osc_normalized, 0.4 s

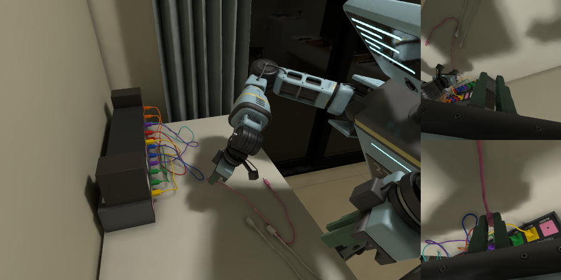R 576 -260 853, 42 -29 -86, 56 83 -1, 11. L 488 159 1092, 30 -41 -86, 80 60 -1, 14. Base. Camera 725 345 1433, -19 -81 -56, -97 24 -2

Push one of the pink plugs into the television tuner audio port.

[0.451, 0.128, -0.011, -0.006, 0.006, 0.603, 1.00, 0.000, 0.000, 0.000, 0.000, 0.000, 0.000, 0.74, 0.000, 0.000, 0.000]
